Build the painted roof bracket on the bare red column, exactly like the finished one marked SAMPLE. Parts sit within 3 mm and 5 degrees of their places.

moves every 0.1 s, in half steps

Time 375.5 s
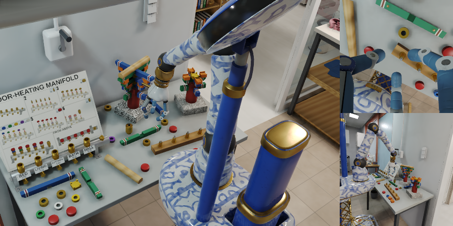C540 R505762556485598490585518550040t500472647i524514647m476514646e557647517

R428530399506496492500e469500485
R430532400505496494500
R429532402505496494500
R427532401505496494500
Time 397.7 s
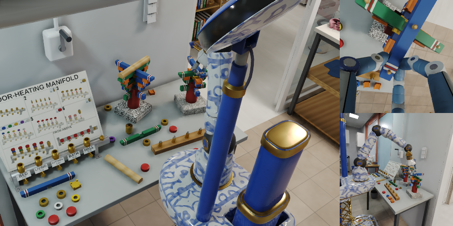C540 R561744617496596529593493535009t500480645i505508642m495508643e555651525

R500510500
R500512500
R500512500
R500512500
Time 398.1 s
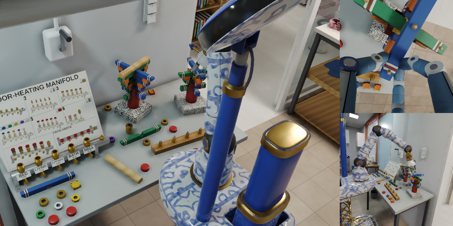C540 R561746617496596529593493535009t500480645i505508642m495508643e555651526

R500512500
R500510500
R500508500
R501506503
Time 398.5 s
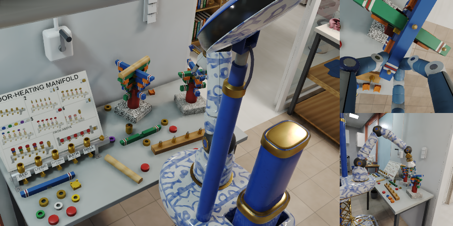C540 R561748617496596529593493535009t500480645i505508642m495508643e555651527

R501504503
R500504500
hold
R499502497
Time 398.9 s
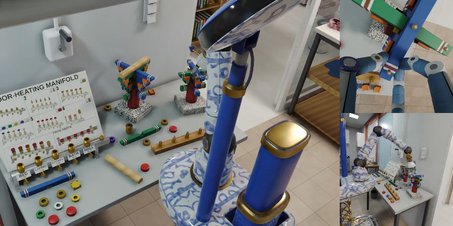C540 R562749617496596529593493535009t500480645i505508642m495508643e555652527

R500502496
R499502497
R498502499
R497502501
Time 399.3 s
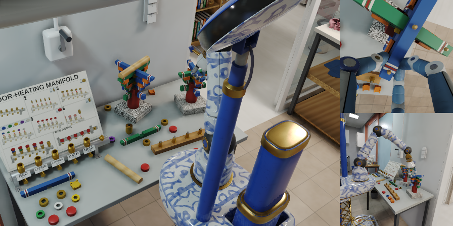C540 R561749617496596529593493535009t500480645i505508642m495508643e555652527

R499502502
R502504501
R504504502
R502504501
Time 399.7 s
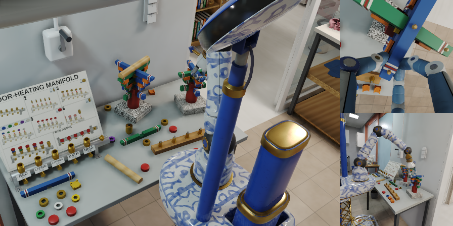C540 R562750617496596529593493535009t500480645i505508642m495508643e555652527

R502504501
R500506500
R498504499
R496502498
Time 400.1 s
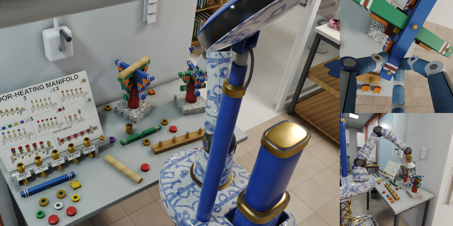C540 R562750617496596529593493535009t500480645i505508642m495508643e555652528

R496502498
hold
R502504501500500504500
R504504502498500508500
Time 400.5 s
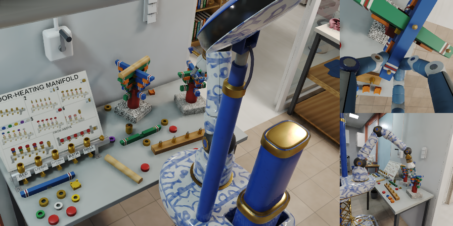C540 R561751617495596529593494535009t500480645i505508642m495508643e555652528

R505506503498498510500
R505506503497498507500
R504504502497500507500
R500502500
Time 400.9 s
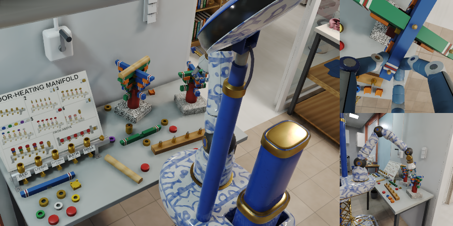C540 R562752618489596527593501536009t500480645i505508642m495508643e557653530

hold
hold
Rt500517492i485488488m516488488
Rt500499500i499500500m501500500
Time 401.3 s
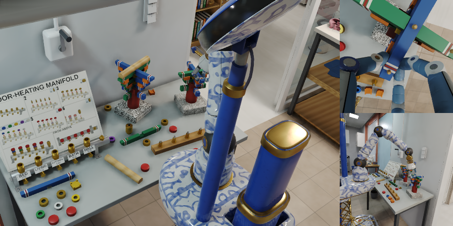C540 R562752618488596526593501536010t500480645i505508642m495508643e557653530

R500502500i501500500m499500500
Rt500499500i501501500m499501500
Rt500499499i501501499m499501499
Rt500498499i502501499m498501499
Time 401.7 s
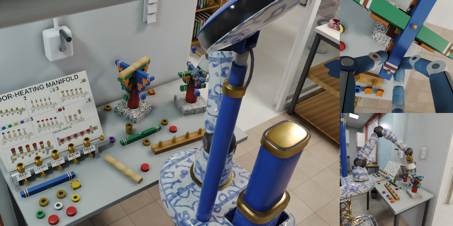C540 R562752618488596527593501536015t500477646i507509643m493509643e557653530

Rt500494500i510504502m489504501
Rt500493501i512504503m487504503
Rt500495501i512503503m488503503
Rt500500501i508502502m492502502
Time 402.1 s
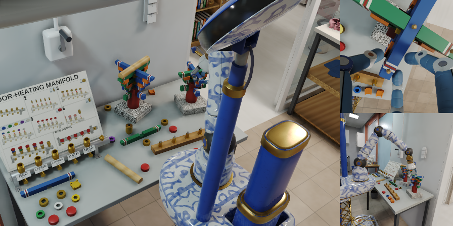C540 R562752618488596527593501536033t500470646i518513645m482513645e557653530

Rt500503500i505501501
Rt500503500i503501501
Ri502500501m498500501
hold
hold
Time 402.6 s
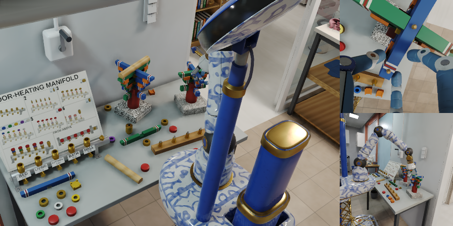C540 R562752618488596527593501536038t500473646i523514647m477514647e557653530

R500488500
R500472500
R499450497
R494440493t500497501i503501500m497501500
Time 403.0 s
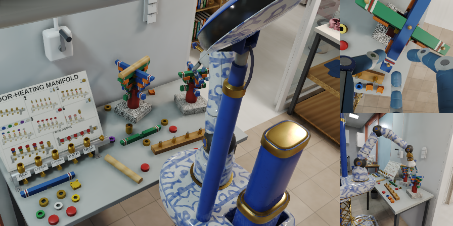C540 R562744617488596527593501536038t500473646i523514647m477513647e557652527

R479450479500498500500t500496501i504502500m496502500
R463472462497494501500t500496500
R442492439496488500500
R426504423496480500500
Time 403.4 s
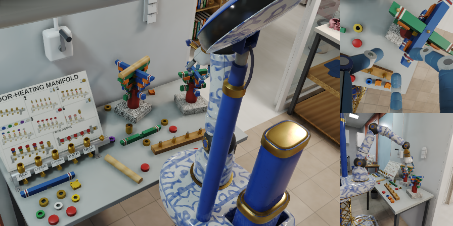C540 R552739608487596525591502542046t500469646i527515647m473515647e557648518

R418514412496474500500
R418520412494470499500
R418526412494466499500
R415528413494464499500
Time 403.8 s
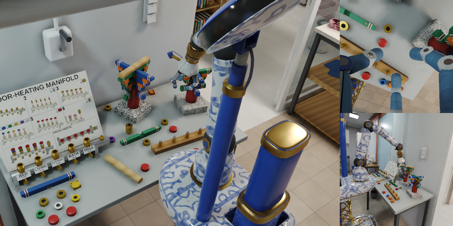C540 R534743589482597518579503561046t500469646i527515647m473515647e558644507

R415528413492462498500
R417530414492458498500
R417532414492456498500
R418532412493454497500
